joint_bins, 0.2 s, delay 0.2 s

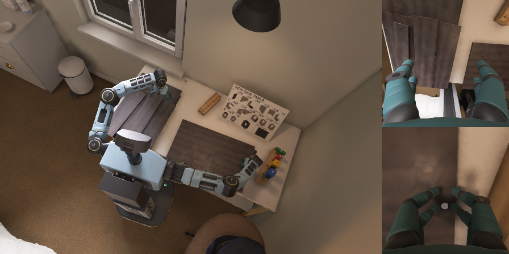R joints 15 94 -46 70 -69 53 -115, 364 -658 774, 18 -1 -98, -6 -100 0, 19, tips 19 -17 131, 19 17 131, -19 18 131, -19 -18 132. L joints 108 13 -93 66 -75 98 -36, 532 42 1032, 0 0 -100, 0 -100 0, 112, tips 19 66 131, 19 -66 131, -19 -66 131, -19 66 131. Torso joints 632. Base. Camera -237 -288 2448, 41 5 -91, 30 -95 8

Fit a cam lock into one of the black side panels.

129 130 129 129 129 130 129 42 128 128 128 128 128 128 128 127 128 128 129 128 128 128 128 128 128 128 128 255 128 128 128 128 128 128 128 128 128 128 128 128 128 128 128 128
